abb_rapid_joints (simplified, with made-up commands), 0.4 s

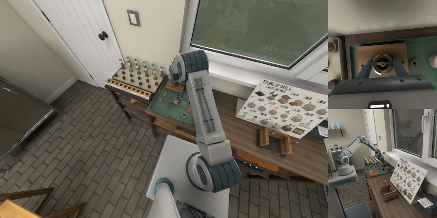R joints -36 57 -7 81 -12 27 46, 652 309 43, 34 -2 -94, -6 -100 0, 60. Torso joints 540. Base. Camera -13 174 754, 47 18 -87, 35 -94 0
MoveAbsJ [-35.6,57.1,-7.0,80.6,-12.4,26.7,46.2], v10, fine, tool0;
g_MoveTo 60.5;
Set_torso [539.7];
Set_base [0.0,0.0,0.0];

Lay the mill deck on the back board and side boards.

MoveAbsJ [-37.1,48.2,-7.3,86.4,-12.2,30.0,46.0], v200, fine, tool0;
g_MoveTo 50.4;
